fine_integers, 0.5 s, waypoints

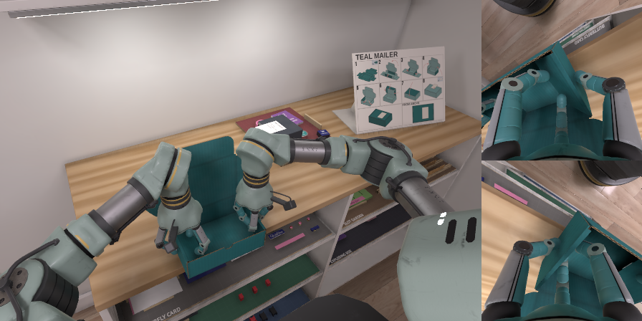R 505 -131 30, 1 0 -100, -1 100 0, 1, tips 0 -10 143, 5 6 142, -6 6 142. L 510 44 51, 0 -6 -100, 2 100 -6, 45, tips 0 31 147, 27 -15 147, -26 -16 147. Base. Camera 67 169 650, 68 -40 -62, -49 -87 3
50548,-13097,3048,-161,31340,23,144,0,-1026,14310,453,624,14248,-556,601,14220,51007,4449,5109,-252,-31378,1015,4528,0,3052,14653,2659,-1534,14661,-2646,-1559,14672,0,0,0

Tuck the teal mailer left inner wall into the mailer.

50488,-13246,2249,-137,31401,-21,1785,0,1019,13002,-1821,-1069,12254,1686,-998,12265,51096,4428,4781,-162,-31401,84,4546,0,3074,14644,2599,-1502,14641,-2681,-1446,14715,6,-14,-2
